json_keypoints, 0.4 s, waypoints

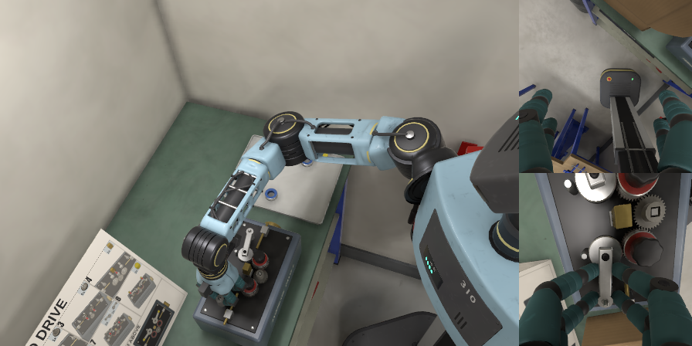R 497 -195 992, 0 0 -100, -72 70 0, 10, tips 18 -13 131, 19 13 131, -19 15 132, -19 -15 131. L 378 163 1217, 0 0 -100, 0 -100 0, 112, tips 19 66 131, 19 -66 131, -19 -66 131, -19 66 131. Base. Camera 419 208 1978, -7 -57 -82, -96 25 -10
{"right": {"points": [496.8, -195.6, 1112.1, 507.5, -205.9, 992.1, 486.0, -185.0, 992.1], "thumb": [18.3, -12.9, 130.8], "index": [18.6, 13.2, 131.2], "middle": [-18.6, 14.7, 131.7], "ring": [-18.6, -15.0, 130.7]}, "left": {"points": [377.8, 163.0, 1337.4, 377.9, 97.0, 1217.5, 377.7, 228.7, 1217.3], "thumb": [18.6, 66.1, 131.0], "index": [18.6, -66.1, 131.0], "middle": [-18.6, -66.1, 131.0], "ring": [-18.6, 66.2, 131.0]}, "base": [0.0, 0.0, 0.000]}

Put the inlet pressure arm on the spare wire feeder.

{"right": {"points": [498.0, -194.9, 1113.6, 511.3, -208.2, 993.5, 484.1, -181.7, 993.6], "thumb": [18.3, -16.5, 130.6], "index": [18.6, 17.8, 131.0], "middle": [-18.6, 17.9, 131.6], "ring": [-18.6, -17.5, 130.5]}, "left": {"points": [378.5, 162.8, 1337.2, 378.6, 96.8, 1217.3, 378.5, 228.5, 1217.1]}}
